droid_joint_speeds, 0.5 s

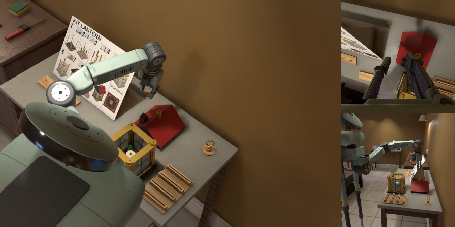R joints -66 113 82 94 78 94 -35, 748 171 214, 14 16 -98, 9 -99 -14, 38. Torso joints 619. Base. Camera -302 -489 1504, 58 30 -75, 54 -84 8

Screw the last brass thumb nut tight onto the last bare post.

[0.33, -0.09, 0.16, -0.42, 0.26, -0.01, -1.15, 0.68, 0.000, 0.000, 0.000, 0.000]
